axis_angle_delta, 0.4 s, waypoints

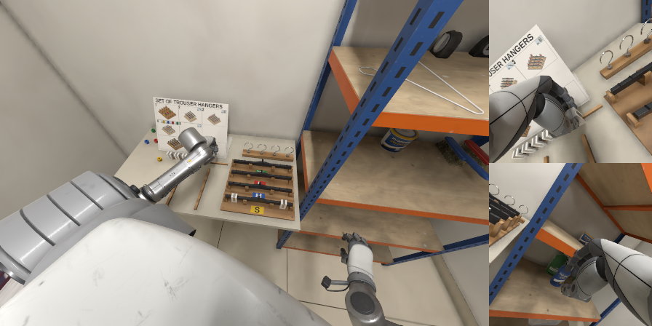R 447 -186 922, 49 5 -87, 87 7 49, 26, tips 15 30 134, 25 71 135, 6 72 136, -11 72 131. L 498 484 963, 1 0 -100, -91 -42 -1, 17, tips 16 -35 133, 25 -68 135, 7 -67 135, -11 -44 63. Base. Head 33 51. Camera 118 43 1593, 53 34 -78, 55 -84 0

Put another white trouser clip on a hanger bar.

right position: 0.0 -0.1 0.0; gripper: 2.6; thumb: 0.0 0.0 0.0
left position: -2.3 -9.5 0.9; rotation: -0.60 0.76 -0.24 0.3; gripper: 0.3; thumb: 0.0 -1.3 -0.4; index: -0.1 0.7 -0.2; middle: 0.0 0.7 -0.2; ring: 0.0 -0.2 -0.3
